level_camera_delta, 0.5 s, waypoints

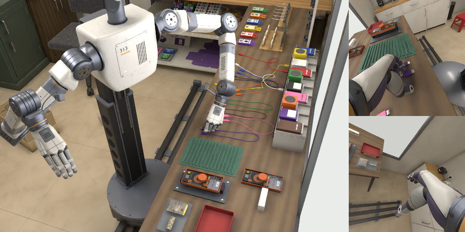R -416 865 781, 0 100 0, 67 0 -74, 96, tips 15 -12 123, 21 106 124, 4 106 125, -13 107 122, -28 104 102. L 74 1236 1290, -34 94 8, 24 0 97, 12, tips 18 -28 106, 17 -67 108, 6 -43 74, -10 -40 66, -21 -39 59. Base. Camera 1237, -4 66 75, 100 6 0

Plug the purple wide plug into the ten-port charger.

R501499501 L502506506500500500501t500501500i500501500m500500500r500500500l500500500 B500501500
